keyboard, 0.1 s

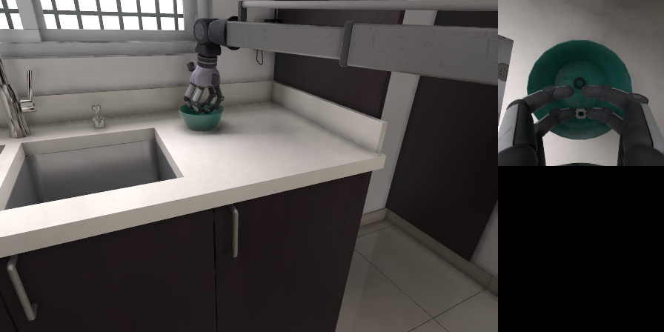R -142 287 984, -12 99 12, 68 0 73, 9, tips 18 -17 128, 18 9 127, -18 14 130, -18 -15 130. Camera 1260, 1 44 90, 100 -3 0

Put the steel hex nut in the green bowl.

> f4 x1
